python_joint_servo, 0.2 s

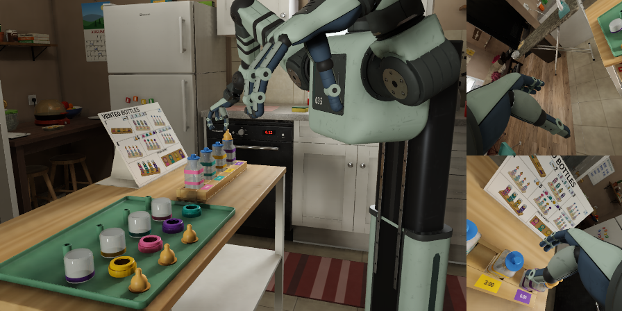R joints 147 42 -83 102 -44 7 -18, 219 -672 198, 0 0 -100, 68 -74 0, 49, tips 12 8 105, 20 70 105, 6 70 105, -8 34 55. L joints 153 -8 -77 119 -69 -18 -21, 387 407 395, 0 0 -100, -100 0 0, 81, tips 13 10 103, 18 -89 104, 3 -90 105, -11 -90 102. Torso joints 791. Base. Camera 571 820 442, -26 -94 -23, -96 27 -1
right.servo_j([2.571, 0.737, -1.449, 1.787, -0.769, 0.119, -0.311])
right.gripper.move(0.049)
right.move_thumb(0.012, 0.008, 0.105)
right.move_index(0.020, 0.070, 0.105)
right.move_middle(0.006, 0.070, 0.105)
right.move_ring(-0.008, 0.034, 0.055)
left.servo_j([2.667, -0.133, -1.337, 2.073, -1.204, -0.310, -0.374])
left.gripper.move(0.081)
left.move_thumb(0.013, 0.010, 0.103)
left.move_index(0.018, -0.089, 0.104)
left.move_middle(0.003, -0.090, 0.105)
left.move_ring(-0.011, -0.090, 0.102)
torso.move(0.791)
base.move(0.000, 0.000, 0.000)

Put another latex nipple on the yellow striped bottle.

right.servo_j([2.543, 0.656, -1.380, 1.924, -0.807, 0.165, -0.440])
right.move_ring(-0.008, 0.034, 0.056)
left.servo_j([2.668, -0.132, -1.337, 2.073, -1.205, -0.311, -0.374])
